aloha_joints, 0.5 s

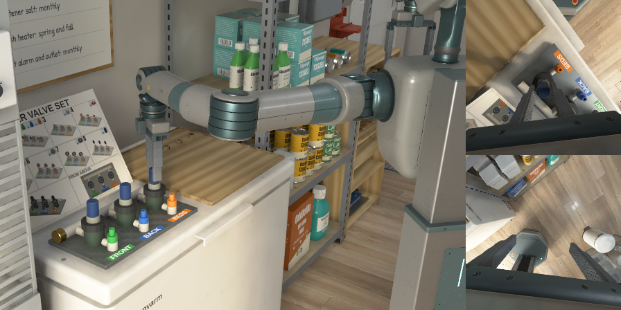R joints 112 35 -81 110 -65 103 -101, 504 -140 1162, 0 0 -100, 0 -100 0, 128. L joints 80 125 -82 107 96 -88 -97, 166 744 965, 0 0 -100, -98 -19 0, 38. Torso joints 676. Base. Camera -1382 915 1691, 89 -22 -40, -23 -97 4
[1.388, 2.185, -1.433, 1.867, 1.668, -1.527, -1.691, 0.30, 1.952, 0.604, -1.422, 1.918, -1.142, 1.794, -1.754, 1.00, 0.676, 0.000, 0.000, 0.000]

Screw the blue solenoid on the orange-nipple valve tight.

[1.346, 2.189, -1.430, 1.867, 1.683, -1.490, -0.517, 0.30, 1.948, 0.605, -1.424, 1.922, -1.145, 1.790, -1.752, 1.00, 0.679, 0.000, 0.000, 0.000]
